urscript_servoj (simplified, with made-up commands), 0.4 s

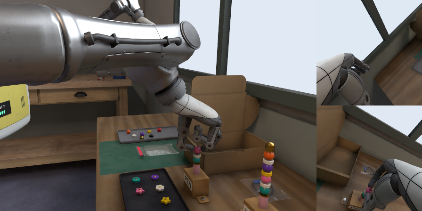R joints 78 67 -68 101 -111 64 -121, 657 -195 101, 0 12 -99, 100 0 0, 5, tips 17 36 122, 18 67 123, 7 48 67, -11 46 60. L joints 61 100 -26 115 94 -83 38, 548 460 338, 0 0 -100, -100 0 0, 104, tips 9 10 133, 25 -112 135, 6 -113 135, -11 -113 131. Torso joints 578. Camera 559 -678 323, 2 97 -23, 100 -2 0
right: servoj([1.3659, 1.1729, -1.1799, 1.7699, -1.9339, 1.1164, -2.1082])
right: rq_move(242)
right: set_thumb([0.017, 0.036, 0.122])
right: set_index([0.018, 0.067, 0.123])
right: set_middle([0.007, 0.048, 0.067])
right: set_ring([-0.011, 0.046, 0.060])
left: servoj([1.0609, 1.7401, -0.4623, 2.0003, 1.6459, -1.4509, 0.6558])
left: rq_move(0)
left: set_thumb([0.009, 0.010, 0.133])
left: set_index([0.025, -0.112, 0.135])
left: set_middle([0.006, -0.113, 0.135])
left: set_ring([-0.011, -0.113, 0.131])
set_torso([0.578])

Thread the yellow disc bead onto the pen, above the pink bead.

right: servoj([1.3933, 1.1810, -1.1660, 1.7635, -1.9008, 1.1423, -2.1266])
right: rq_move(216)
right: set_thumb([0.016, 0.029, 0.122])
right: set_index([0.017, 0.074, 0.123])
right: set_middle([0.007, 0.048, 0.074])
right: set_ring([-0.011, 0.044, 0.069])
